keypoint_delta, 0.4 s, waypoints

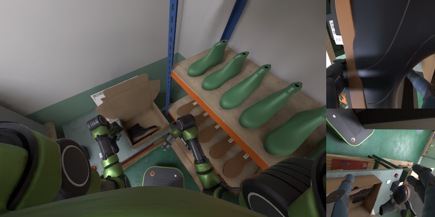R 29 755 207, -51 76 -40, -37 -62 -70, 110, tips 0 -64 151, 12 69 147, -12 59 147. L -369 818 231, -32 91 -26, 83 40 39, 89, tips 0 54 145, 12 -57 146, -12 -49 147. Base. Camera 1816, 0 85 52, 100 0 0

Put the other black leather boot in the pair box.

R500500500502503503499497497t500499500m500500500 L569503519484495514490512603t500467497i500522501m500520499 B500500500
